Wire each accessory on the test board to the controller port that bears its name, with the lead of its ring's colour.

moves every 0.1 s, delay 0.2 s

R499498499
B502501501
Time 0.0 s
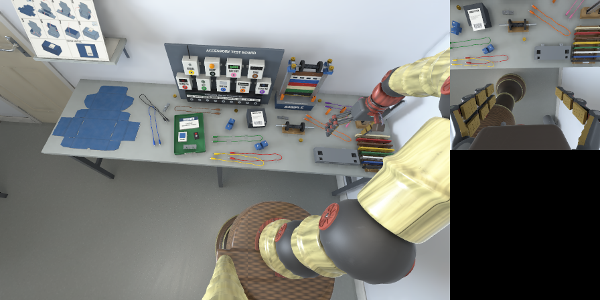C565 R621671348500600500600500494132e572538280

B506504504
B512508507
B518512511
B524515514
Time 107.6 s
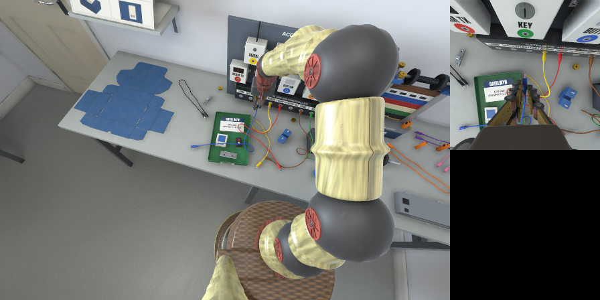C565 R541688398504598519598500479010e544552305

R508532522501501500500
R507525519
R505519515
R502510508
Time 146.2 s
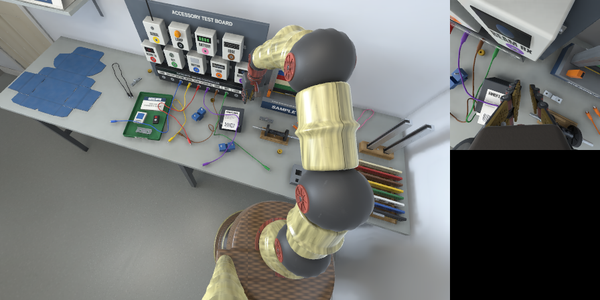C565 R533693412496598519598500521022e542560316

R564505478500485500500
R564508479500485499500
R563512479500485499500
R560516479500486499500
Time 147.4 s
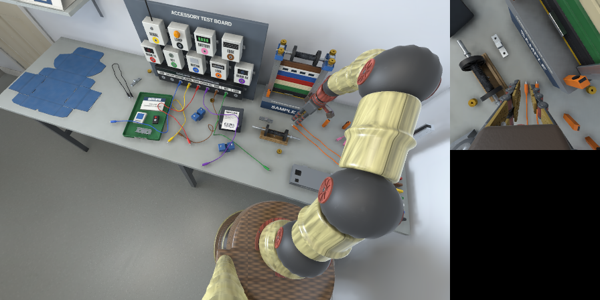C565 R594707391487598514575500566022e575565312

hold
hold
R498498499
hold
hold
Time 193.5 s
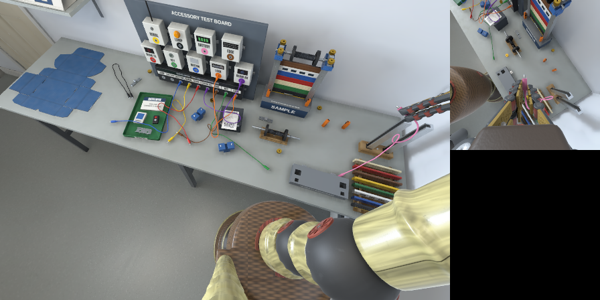C565 R636613334482596523578500563010e565531259

R501444509504524502500
R501444511505523502500
R501443512507521502500
R500443513507519501500
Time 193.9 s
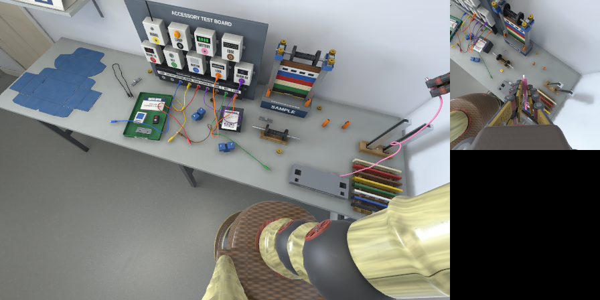C564 R637591338489593534595500532010e560528255

R494443514507518501500
R486443516507517501500
R475443517507516500500
R465443517507515499500
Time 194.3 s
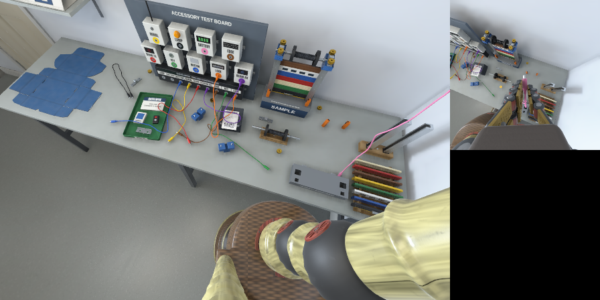C564 R636568344498590544600500504010e556526253

R454446517507513499500
R447451516507511499500
R444462514505507500500
R443473511504504500500
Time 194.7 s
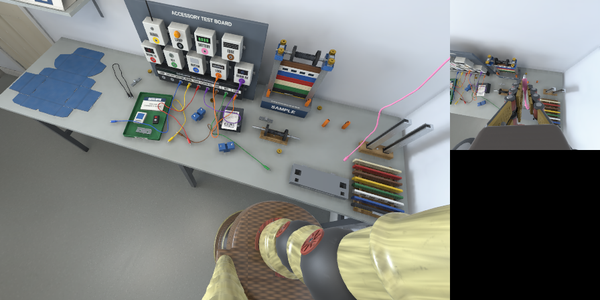C564 R621545352510585552599499483010e549525247

R444485508502500501500
R443494505501497501500
R443499504500495501500
R443500504500495501500
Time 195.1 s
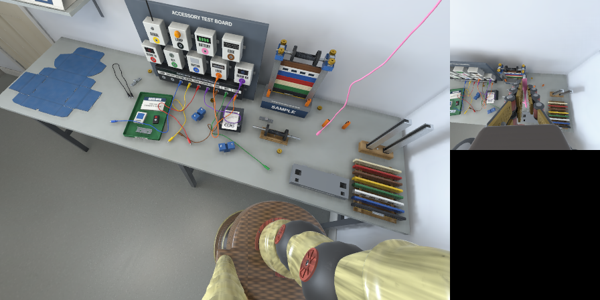C564 R601536357514583555597499478010e543525239

R443500504500495501500
R445500504500495501500
R451500504500495501500
R459500503499496501500
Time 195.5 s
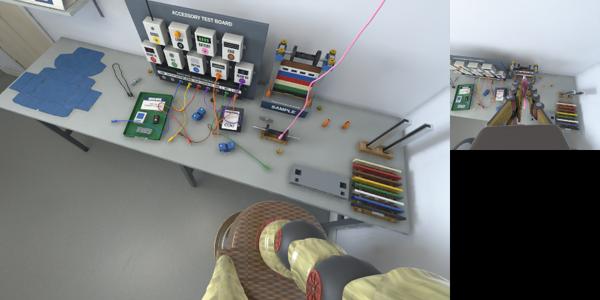C564 R577535360511582556599499483010e543525232

R470501502499497501500
R480501501500497501500
R491500500
R498499498500499501500
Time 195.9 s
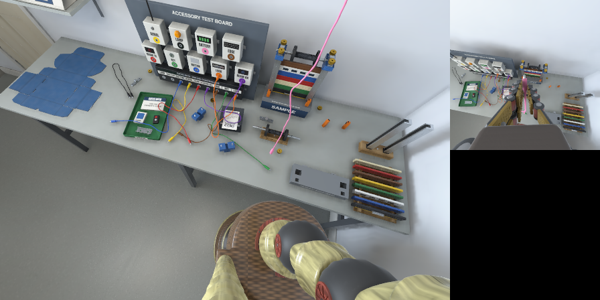C564 R558535362507583556599499488010e546525230

hold
hold
hold
hold
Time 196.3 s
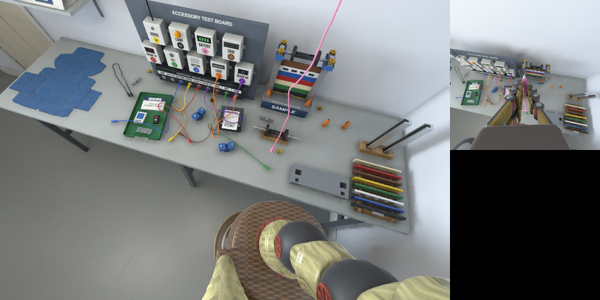C564 R556536362506582556599500489010e546525230

hold
R502498498
hold
hold
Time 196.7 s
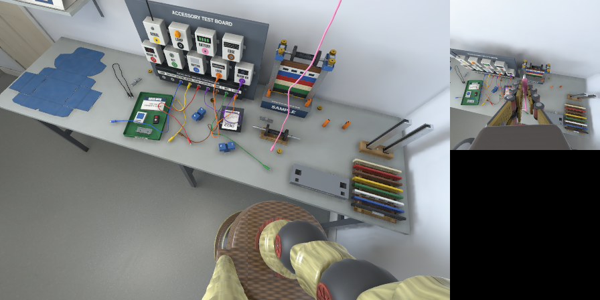C564 R556536362506583556599500489010e546525230

R501499498
hold
hold
hold
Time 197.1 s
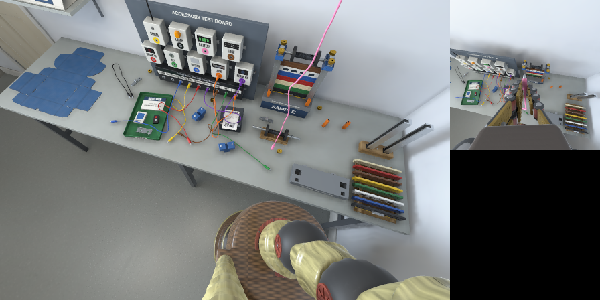C564 R556536362506583556599500489010e546525230

hold
hold
hold
hold
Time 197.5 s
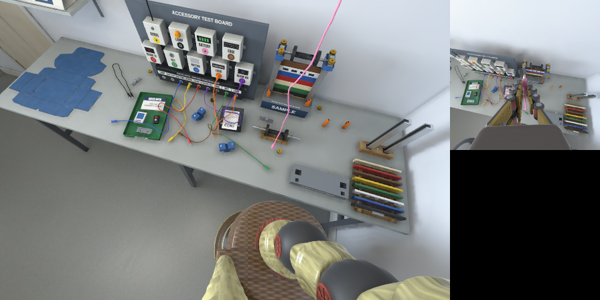C564 R556536362506583556599500489010e546525230

hold
hold
hold
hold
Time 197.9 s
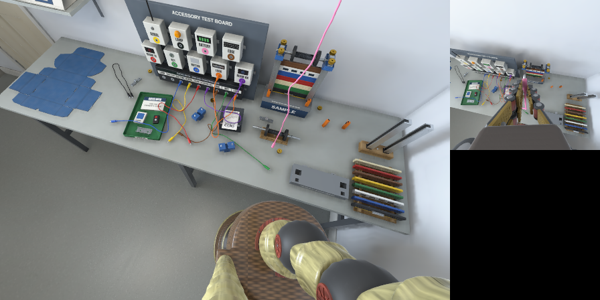C564 R556536362506583556599500489010e546525230

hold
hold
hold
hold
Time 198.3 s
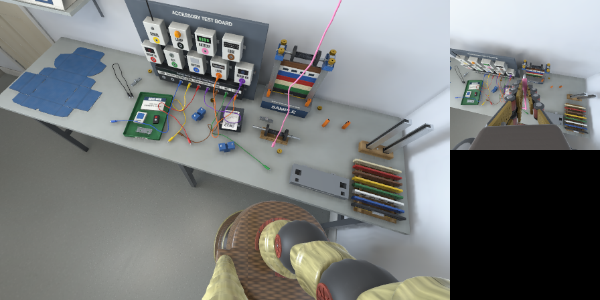C564 R556536362506583556599500489010e546525230

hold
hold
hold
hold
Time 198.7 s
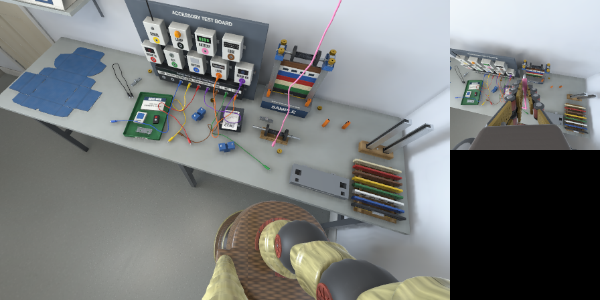C564 R556536362506583556599500489010e546525230

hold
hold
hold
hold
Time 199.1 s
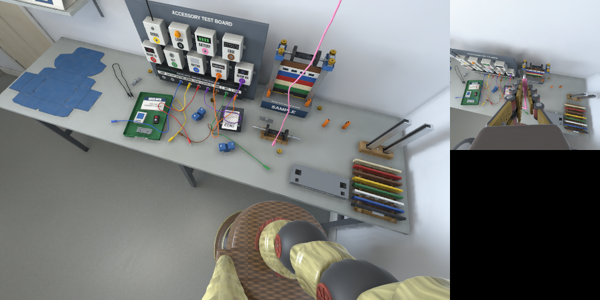C564 R556536362506583556599500489010e546525230

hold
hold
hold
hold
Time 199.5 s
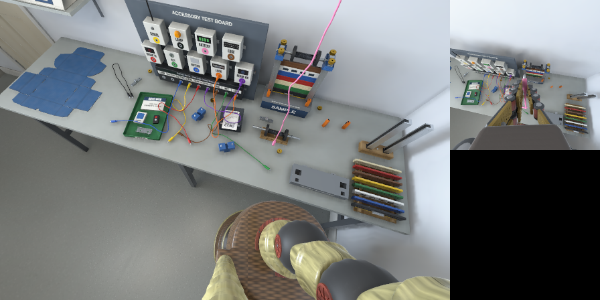C564 R556536362506583556599500489010e546525230

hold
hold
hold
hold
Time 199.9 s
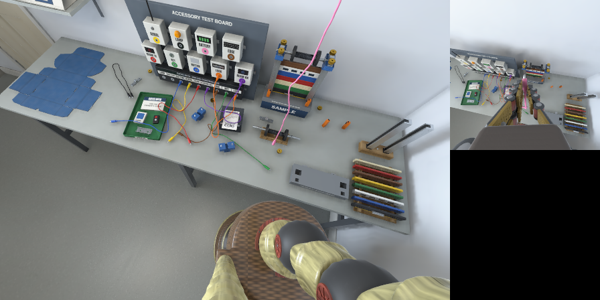C564 R556536362506583556599500489010e546525230

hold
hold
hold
B500502500
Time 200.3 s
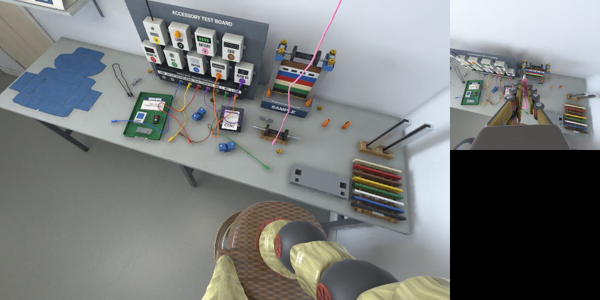C564 R556536362506583556599500489010e546525230

B502506500
B504513500
B506520500
B507527500
B509534500
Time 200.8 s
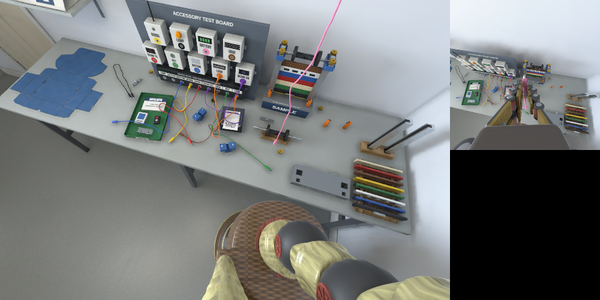C564 R556536362506582556599500490010e545526231

B510540501
B512545501
B514550500
B515556500
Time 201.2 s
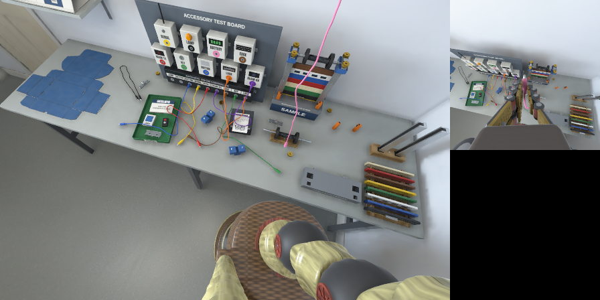C564 R556536362506583556599500490010e546525230

B516560501
B517564501
B518567501
B518569500
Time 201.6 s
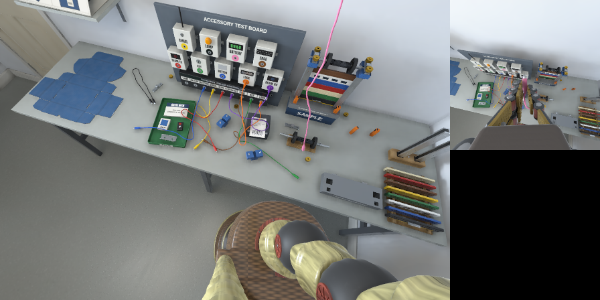C564 R556536362506583556599500490010e546525230

B519571500
B520573501
B520574501
B519573501
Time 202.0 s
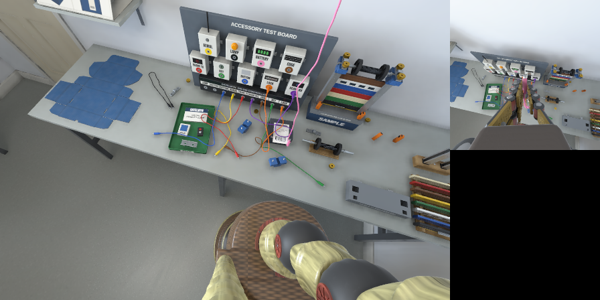C564 R556536362506583556599500489010e546525230

B519573500
B519571501
B519569501
B518567501
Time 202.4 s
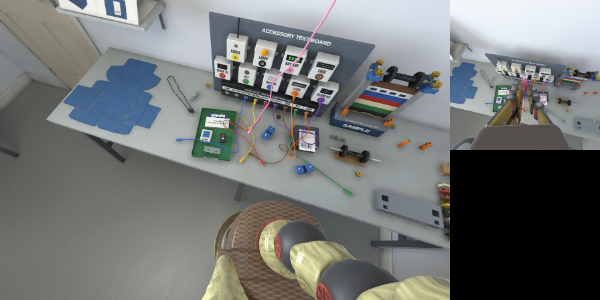C564 R556536362506583556599500489010e547525230

B517564500
B516560500
B515555500
B514551501
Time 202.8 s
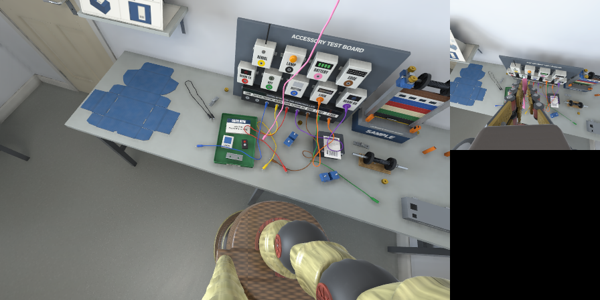C565 R556536362506583556599500489010e547525230

B512545501
B510540500
B509533500
B507527500
